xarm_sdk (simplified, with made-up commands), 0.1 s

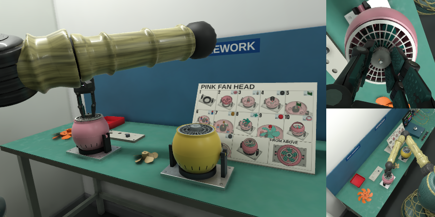R 496 -312 180, 0 0 -100, -7 100 0, 28. Base. Camera -431 -468 366, 96 -18 -21, -19 -98 -7
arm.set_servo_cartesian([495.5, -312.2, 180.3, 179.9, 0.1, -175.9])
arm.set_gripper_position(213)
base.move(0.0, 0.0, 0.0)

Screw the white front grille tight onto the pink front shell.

arm.set_servo_cartesian([495.7, -312.8, 174.0, 179.9, 0.1, -175.9])
arm.set_gripper_position(122)
